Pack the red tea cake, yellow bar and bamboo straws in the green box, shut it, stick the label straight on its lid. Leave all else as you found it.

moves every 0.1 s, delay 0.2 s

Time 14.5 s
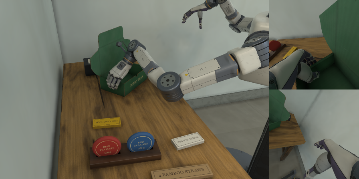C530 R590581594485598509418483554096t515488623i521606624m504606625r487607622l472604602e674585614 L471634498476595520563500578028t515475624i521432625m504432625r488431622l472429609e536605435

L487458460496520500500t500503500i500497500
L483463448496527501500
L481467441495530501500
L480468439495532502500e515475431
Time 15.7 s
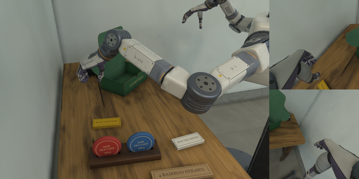C530 R590581594485598509418483554096t515488623i521606624m504606625r487607622l472604602e674585614 L457598441494598518598510481036t515479625i521428625m504428625r488427622l472425609e547580384

L514511447495533501500
L519516446495533502500
L522520447495533502500
L524522448494533502500
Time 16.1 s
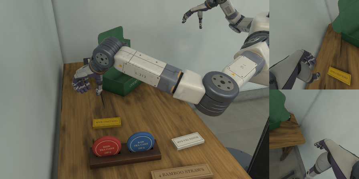C530 R590581594485598509418483554096t515488623i521606624m504606625r487607622l472604602e674585614 L461600419499599512580508440036t515479625i521428625m504428625r488427622l472425609e554576375

L524523450494533501500
L524523451494532501500
L522521457495529501500
L518517466496523501500
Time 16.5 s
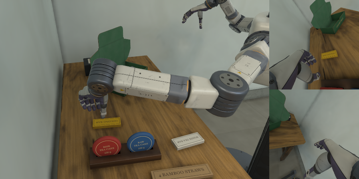C530 R590580594485598509418483554096t515488623i521606624m504606625r487607622l472604602e674585614 L470609398500600505546504411036t515479625i521428625m504428625r488427622l472425609e558573371

L512511479497515500500
hold
hold
hold
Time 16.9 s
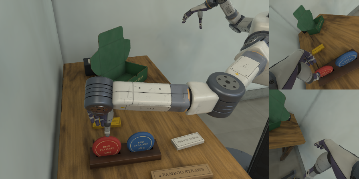C530 R590580593485598509418483554096t515488623i521606624m504606625r487607622l472604602e674585614 L477615385499600501520501402036t515479625i521428625m504428625r488427622l472425609e557575372

L500509500500501500500t500496500i500501500m500501500r500505500l500504500
L499518499t501492499i500504500m500502500
L498527499500501499500t500497500i500501500m500501500r500504500l500504500
L498530500499501499500t500494499i500503500m500502500
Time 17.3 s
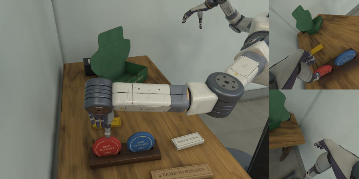C530 R590581594485598509418483554096t515488623i521606624m504606625r487607622l472604602e674585614 L477617385499600500519500402034t515477625i521428625m504428625r488429622l472427609e557575373

L499528501t500499500i500501500m500501500
L499523500500501500500t500495499i500504500m500502500r500504500l500504500
L500513500t500497500i500505500m500505500r500505500l500505500
L500505500i500505500r500505500l500505500
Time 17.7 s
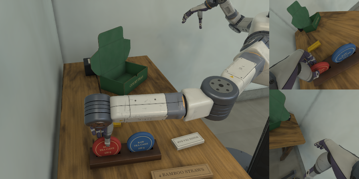C530 R590581594485598509418483554096t515488623i521606624m504606625r487607622l472604602e674585614 L476628385501600500518499402026t515472624i521431625m504430625r488432622l472430609e556578374

Lt500498501i500505500m500505500r500506500l500505500
Lt500498501i500505500m500505500r500505500l500505500
Lt499497500i500505500m500505500r500506500l500505500
Lt499495500i500506500m500505500r500506500l500505500
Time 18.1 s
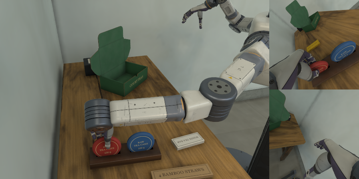C530 R590581594485598509418483554096t515488623i521606624m504606625r487607622l472604602e674585614 L476630385500600500517500402017t516469624i521437626m504436625r488439622l472436609e555580375

Lt500499500i500501500m500505500r500501499l500505500
Lm500505500l500505500
Lt500496499i500502499m500501500r500502499
Lt500491498i500505499r500501500
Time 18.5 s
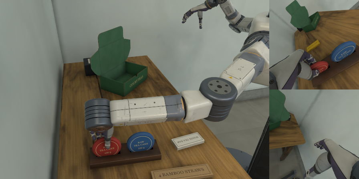C530 R590581594485598509418483554096t515488623i521606624m504606625r487607622l472604602e674585614 L476630385500600500517500401013t515469625i521440626m504441626r487442622l472442609e555580375

Lt501486496i500507498m500502498
L500499500t501484495i500508498m500503498r500502499
L500487500m500504498
L500474503499501500500t501486496
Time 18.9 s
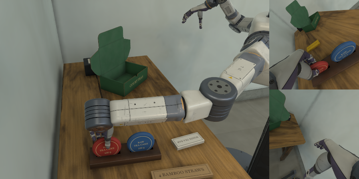C530 R590581594485598509418483554096t515488623i521606624m504606625r487607622l472604602e674585614 L476630385500600500517500402012t515468625i521441626m504441626r487442622l472445609e555580375

L500468520499502501500i499509497
L500472540498504501500t500487496e502491497
L501479557497506500500
L500483564496507501500
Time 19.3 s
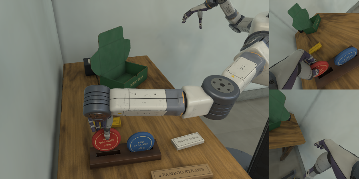C530 R590580593485598510418483554096t515488623i521606624m504606625r487607622l472604602e674585614 L476621390500600499516499401011t515467625i521441626m504441625r487442621l472445609e556578374

L501487567496508501500
L501487567497508501500
L501487567497507500500
L500487567497507501500
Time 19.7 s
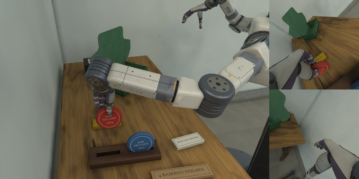C530 R590581594485598509418483554096t515488623i521606624m504606625r487607622l472604602e674585614 L476614414498600493506493400011t515467625i521441626m504441625r487442621l472445609e553578376

L501487567496507501500
L501487567496508501500e475504538
L502488567496508501500e475500541
L502490567496509501500
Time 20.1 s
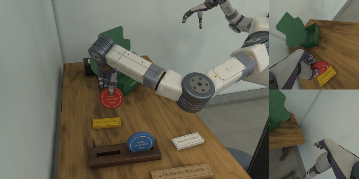C530 R590581594485598510418483554096t515488623i521606624m504606625r487607622l472604602e674585614 L477609441497599488496488401011t515467625i521441626m504441625r487442621l472445609e544583388

L503492566496509501500
L504494568495510501500
L506496567494511501500
L507498568494512501500
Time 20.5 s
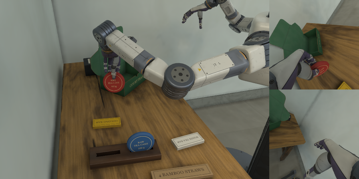C530 R590581594485598510418483554096t515488623i521606624m504606625r487607622l472604602e674585614 L477605467494598483484482403011t515467625i521441626m504441625r487442621l472445609e535583406

L508500568494513502500
L509503568493514502500
L510505566492515502500
L510506565492515502500
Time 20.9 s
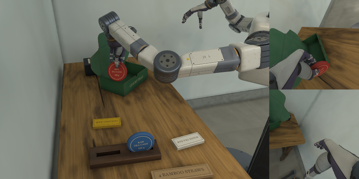C530 R590581594485598510418483554096t515488623i521606624m504606625r487607622l472604602e674585614 L479605491490597477470475408011t515467625i521441626m504441625r487442621l472445609e529580429

L510505554493513502500
L508505541495511502500
L505503522
hold
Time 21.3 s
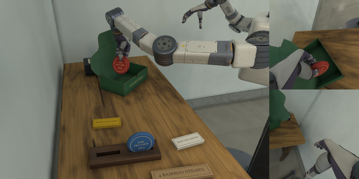C530 R590581594485598509418483554096t515488623i521606624m504606625r487607622l472604602e674585614 L484607517482593469452464420011t515467625i521441626m504441625r487442621l472445609e530575456

L500500500500500500500
hold
hold
L500499500t499488497i499510497m500503499r501502499
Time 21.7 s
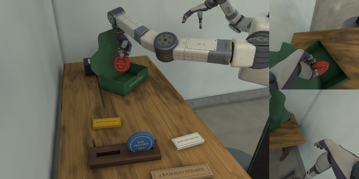C530 R590580593485598510418483554096t515488623i521606624m504606625r487607622l472604602e674585614 L484608521480593468450462422011t515467625i521441626m504441625r487442621l472445609e532573462

L499505499
L497515497
L496527496
L494535495t500486496r500501500e499514494
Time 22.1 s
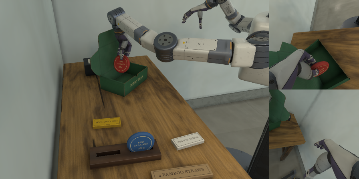C530 R590581594485598509418483554096t515488623i521606624m504606625r487607622l472604602e674585614 L484609521480593468450462422011t515468625i521442626m504442625r488443621l472445609e532573463

L494536495500499500500
L495532495
L498525497
L499521499
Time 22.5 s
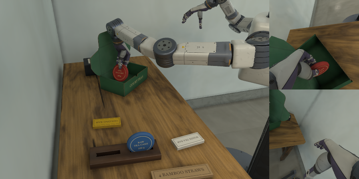C530 R590581594485598509418483554096t515488623i521606624m504606625r487607622l472604602e674585614 L482622519480593468450462422011t514468625i520442626m504442625r488442622l472445609e532578461

L500514500t500493498i500505498m500501499
L500507500t501500500i500501500m500501500r500501500
L500501500t500502500i500498500m500498500r500498500l500498500
Lt500504500i500496500m500495500r500495500l500495500
